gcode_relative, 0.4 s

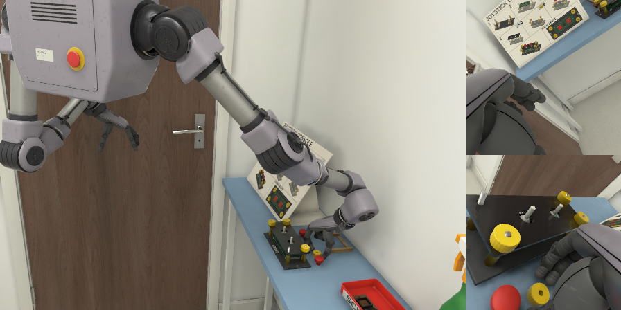R 344 -534 816, 0 1 -100, 39 92 1, 34, tips 14 22 124, 23 71 125, 5 72 125, -11 40 66, -27 38 59. L 320 190 1019, 0 0 -100, -70 72 0, 96, tips 15 12 123, 26 -105 124, 5 -106 125, -16 -106 122, -40 -102 103. Base. Camera -721 -684 1484, 87 37 -34, 41 -91 6

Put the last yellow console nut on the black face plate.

T1 G91 G1 X0.0 Y0.0 Z0.0 A0.0 B0.0 C0.0 S27.8
T1 M100 (thumb) 1.5 4.1 0.0
T1 M100 (index) 0.3 -5.0 0.0
T1 M100 (middle) 0.0 -4.0 0.0
